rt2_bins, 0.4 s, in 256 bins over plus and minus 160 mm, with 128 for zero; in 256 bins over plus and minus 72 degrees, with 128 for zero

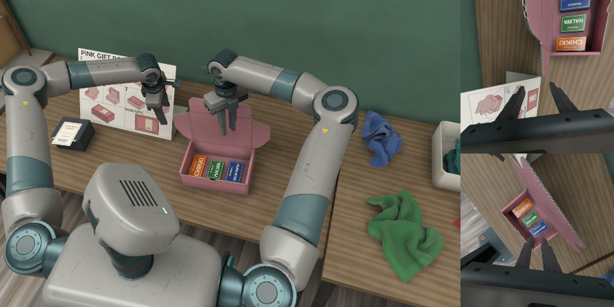R 639 -36 1036, 0 0 -100, 70 -72 0, 23. L 732 221 968, 22 2 -98, -96 -15 -22, 66. Base. Camera -170 -242 1972, 60 15 -79, 20 -98 -3

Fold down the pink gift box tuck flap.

0 167 147 170 127 128 178 255 131 125 129 128 128 125 123 128 128 128
